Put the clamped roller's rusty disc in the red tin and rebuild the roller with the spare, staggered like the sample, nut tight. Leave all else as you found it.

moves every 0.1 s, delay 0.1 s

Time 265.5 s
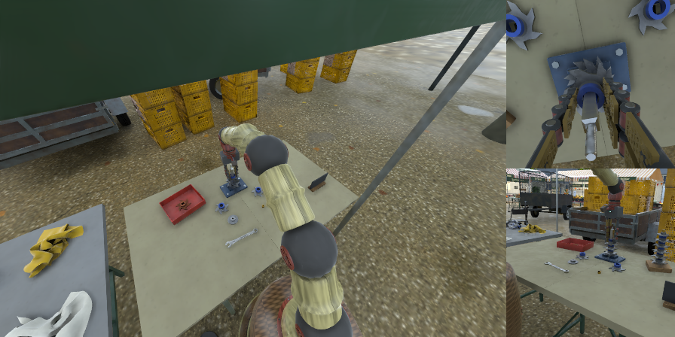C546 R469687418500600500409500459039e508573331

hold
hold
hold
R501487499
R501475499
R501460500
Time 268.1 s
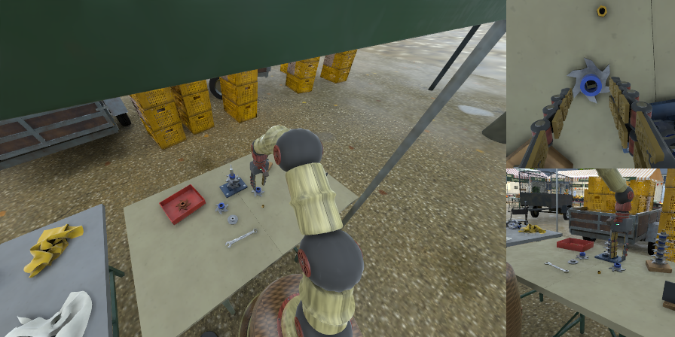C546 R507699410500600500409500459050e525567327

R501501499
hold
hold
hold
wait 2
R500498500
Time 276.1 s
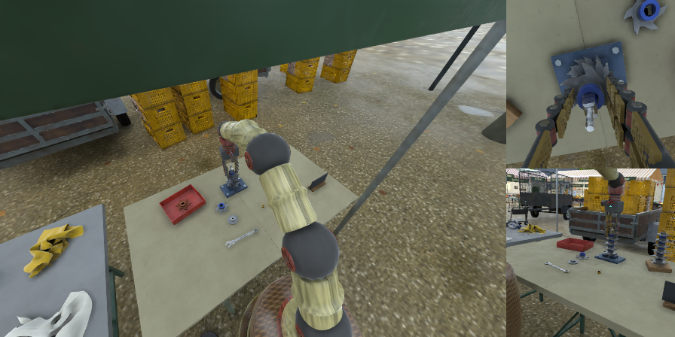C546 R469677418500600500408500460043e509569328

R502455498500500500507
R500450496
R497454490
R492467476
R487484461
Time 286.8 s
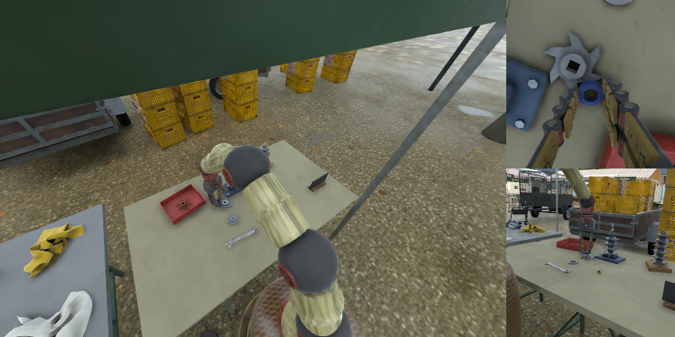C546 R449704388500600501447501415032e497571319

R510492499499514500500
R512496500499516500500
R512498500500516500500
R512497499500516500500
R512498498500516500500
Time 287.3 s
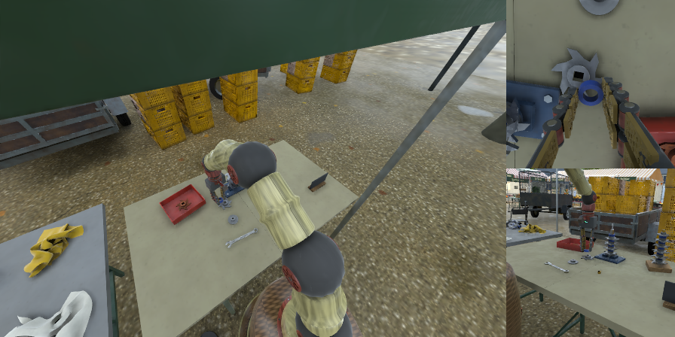C546 R454702388500600500426500433032e500569318

R512499499500516500500
R512498500500516500500
R510497500500514500500
R506498499500508500500
hold
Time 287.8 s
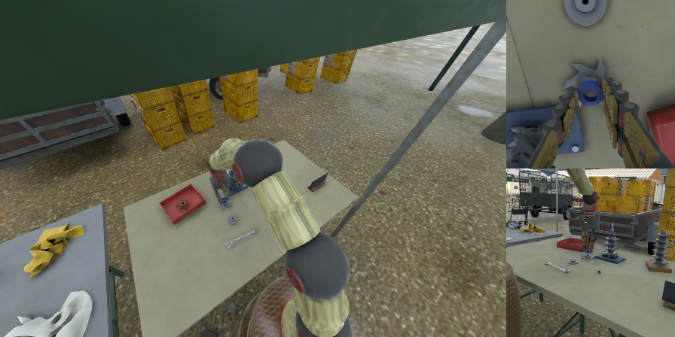C546 R459702388500600500410500456032e503567318

hold
hold
R501500499505500502500
R502502499510500504500
R502503497513500505500
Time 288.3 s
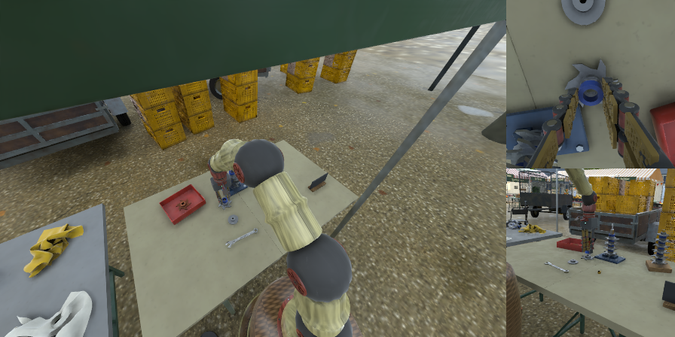C546 R459703388497600507410501457032e504566315

R501503497512500505500
R501504498507500503500
R501504500
R501502500
R502500499500500500512
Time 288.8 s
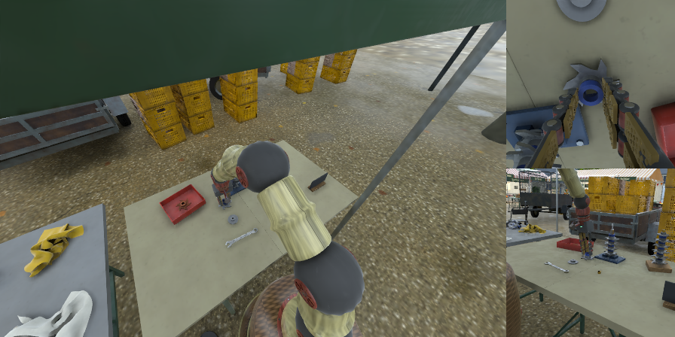C546 R459706388493598518410501457032e505564312

R502499499
hold
hold
hold
hold
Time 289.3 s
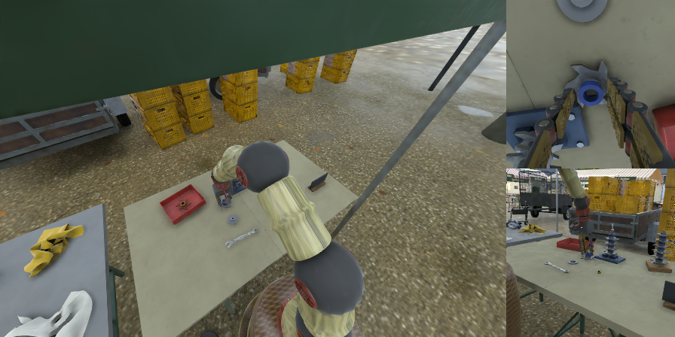C546 R459706388493598518410502457044e505564313

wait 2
R501501500495500498500
R500504500489500496500
R499505502487500496500
R500504501489500496500
R501502500
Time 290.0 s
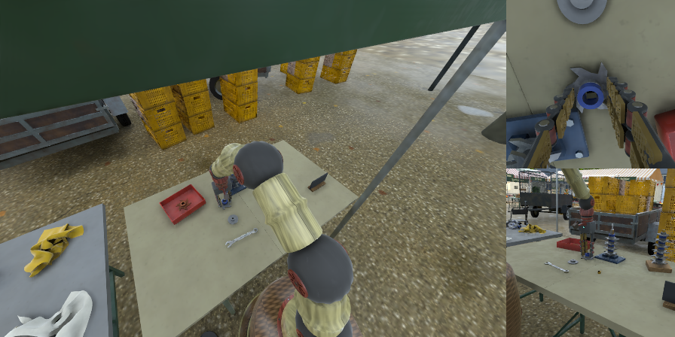C546 R459708388498600503410500457044e502570320

R501500499
R502499498500500500500
hold
hold
R501499500500500500460
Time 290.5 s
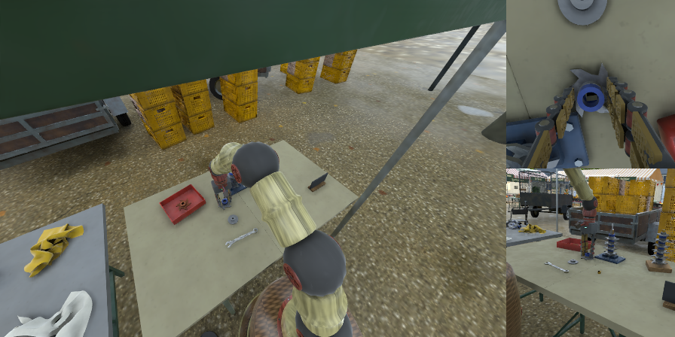C546 R459709388500600500410500457044e501571321

R501498499500500500460
R501498499500500500460
hold
R501498499500500500460
R501498499500500500464
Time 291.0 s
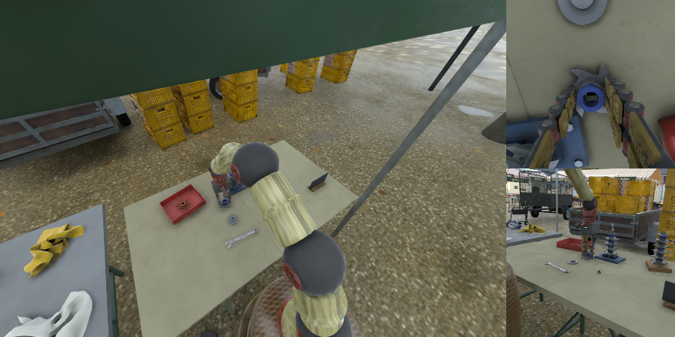C546 R459709388500600500410500457033e501571321

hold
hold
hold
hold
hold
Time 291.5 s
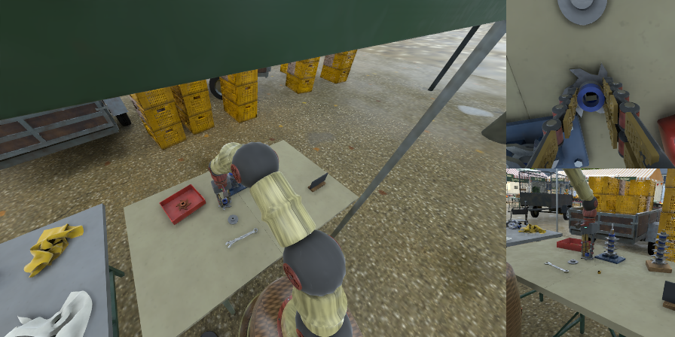C546 R459709388500600500410500457032e501571321

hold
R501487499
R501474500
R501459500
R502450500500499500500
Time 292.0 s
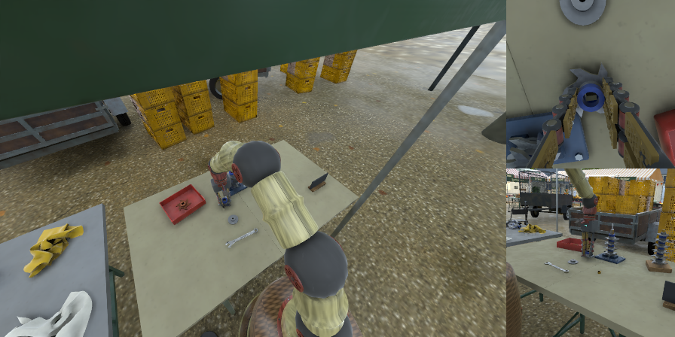C546 R459702388500600500410500457033e503566317

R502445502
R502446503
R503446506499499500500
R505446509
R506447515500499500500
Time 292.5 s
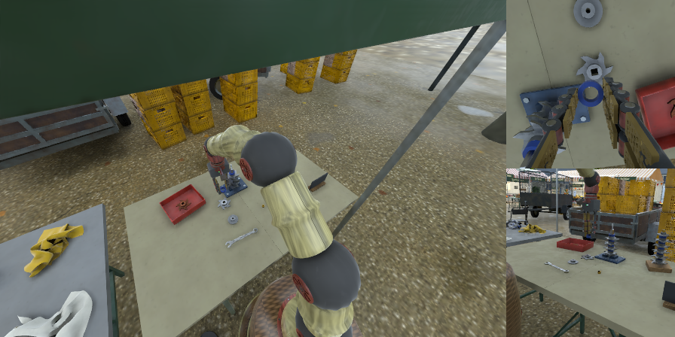C546 R460674391500600500411500455032e509556310

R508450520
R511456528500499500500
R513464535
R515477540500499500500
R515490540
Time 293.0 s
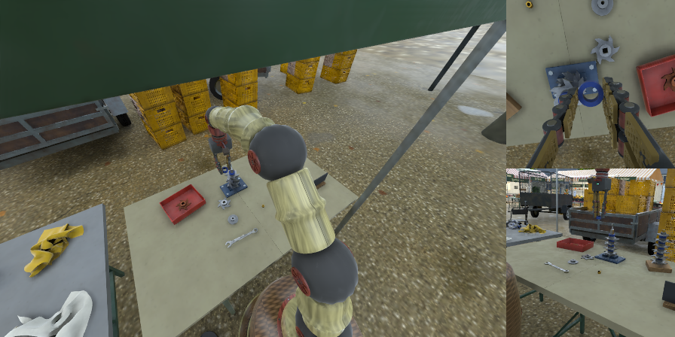C546 R464651405500600500411500454032e511557316

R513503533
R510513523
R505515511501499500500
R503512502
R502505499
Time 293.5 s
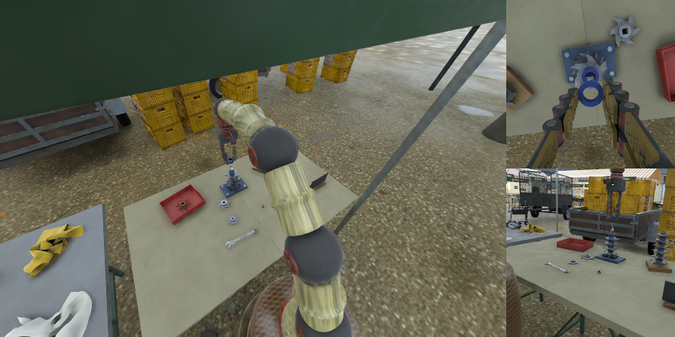C546 R469655418500600500412500453032e511563324

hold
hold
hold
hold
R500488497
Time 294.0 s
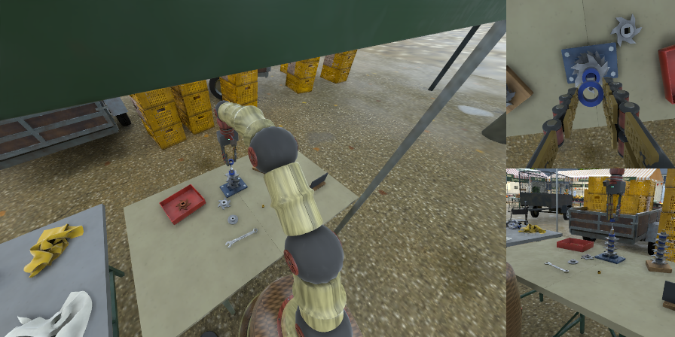C546 R469656418500600500412500453032e511563324

R498479492
R493479478
R488488464
R485502457
R486516458
